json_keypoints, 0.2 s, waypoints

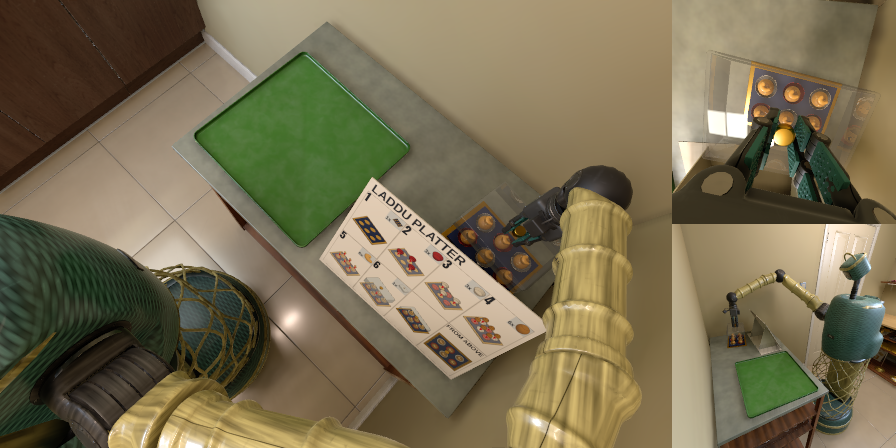R 764 -578 173, 1 1 -100, -29 -96 -1, 23. Base. Camera 327 -379 930, 25 15 -96, 63 -78 4
{"arm": {"points": [762.9, -579.2, 293.3, 770.4, -557.9, 173.5, 758.0, -598.6, 173.0]}, "base": [0.0, 0.0, 0.000]}

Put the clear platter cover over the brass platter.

{"arm": {"points": [762.7, -591.4, 265.0, 769.2, -575.0, 145.2, 759.4, -607.1, 144.9]}, "base": [-0.1, 0.0, -0.001]}
